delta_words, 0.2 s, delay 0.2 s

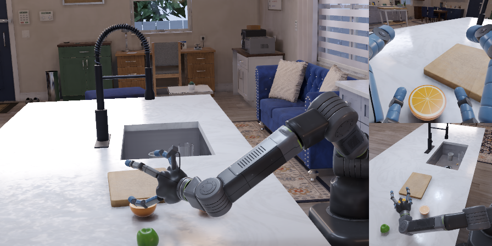R -121 459 1497, -70 -1 71, 52 68 52, 126, tips 0 -71 147, 71 0 147, 0 71 147, -71 0 147. Camera 576, -1 21 98, 100 4 0

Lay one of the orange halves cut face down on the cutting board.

R left 7 down 6 away 2 tipnear 1 cw 2 tipleft 2 open 1t500500500i500500500m500500500r500500500
